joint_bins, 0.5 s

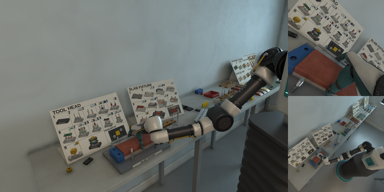R joints 36 2 47 -48 -61 75, 619 -364 68, 13 -22 -97, 49 -83 25, 96, tips 15 -13 123, 24 102 126, 7 102 125, -10 41 63, -22 41 56. Torso joints 462. Base. Camera 662 529 664, -11 -93 -35, -99 13 -4

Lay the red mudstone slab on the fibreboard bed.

127 128 128 127 129 129 224 128 131 128 128 128 128 128 128 128 128 128 128 128 127 130 128 128 128 128
